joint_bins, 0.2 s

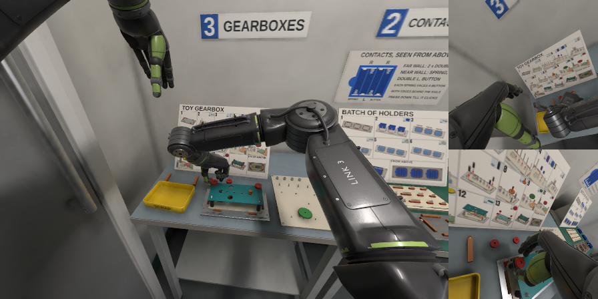R joints 114 24 -115 90 85 -103 133, 526 -199 63, 0 -2 -100, 27 -96 2, 30, tips 15 24 124, 24 69 125, 7 69 126, -10 40 66, -21 39 59. L joints 128 -8 -71 38 86 -95 30, 516 -80 387, -1 0 -100, -94 33 1, 96, tips 15 12 123, 21 -106 124, 4 -106 125, -13 -107 122, -28 -104 102. Torso joints 259. Base. Camera 105 -40 446, 79 -37 -50, -42 -91 0

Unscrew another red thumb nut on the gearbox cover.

127 103 110 78 176 111 177 80 128 128 128 128 128 128 128 128 128 128 128 128 128 128 128 128 128 128 128 128 128 128 255 128 128 128 128 128 128 128 128 128 128 128 128 128 128 128 128 128 128 128
